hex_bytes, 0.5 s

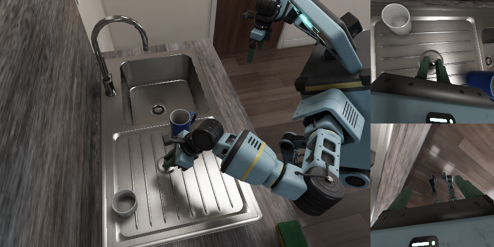R 299 641 897, 0 100 0, 54 0 84, 110. L -63 714 405, -59 81 5, 9 0 100, 19. Camera 1714, 0 78 62, 100 0 0

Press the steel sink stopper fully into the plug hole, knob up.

80080080080080080000085687E7B77448398E8FFF
